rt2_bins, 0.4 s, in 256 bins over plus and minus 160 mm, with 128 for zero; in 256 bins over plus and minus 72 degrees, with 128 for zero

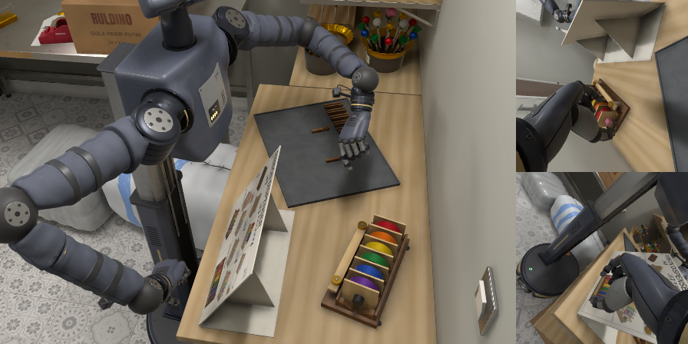R 121 -352 116, 16 20 -97, -38 92 12, 29, tips 15 17 124, 15 77 126, 6 44 74, -10 40 66, -22 39 59. L 472 140 193, 39 -20 -90, 44 90 0, 40, tips 15 -9 124, 15 -84 126, 6 -44 74, -10 -40 66, -21 -39 60. Base. Camera 569 -931 1170, -25 67 -69, 95 31 -4

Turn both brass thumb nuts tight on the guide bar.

1 128 128 128 128 128 128 177 128 128 128 128 128 128 128 128 128 128 128 128 128 128 128 128 128 128 128 128 128 149 128 128 128 128 128 128 128 128 128 128 128 128 128 128 128 128 128 128
